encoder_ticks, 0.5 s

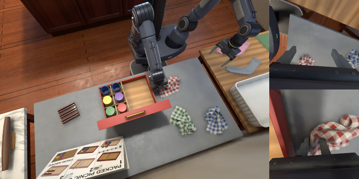R joints -29 31 -32 106 11 47 -8, 442 -151 828, 0 21 -98, -4 98 21, 28. L joints 7 10 12 94 -10 77 -68, 421 225 991, 0 -21 -98, 96 26 -5, 100. Torso joints 409. Base. Camera 759 -421 1730, -37 10 -93, 29 96 -2
1715,2404,1687,3259,2173,2579,1954,28,2133,2158,2188,3123,1932,2920,1279,100,409,0,0,2048

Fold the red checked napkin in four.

1691,2377,1677,3246,2155,2619,1978,28,2133,2158,2188,3123,1932,2920,1279,100,409,0,0,2048
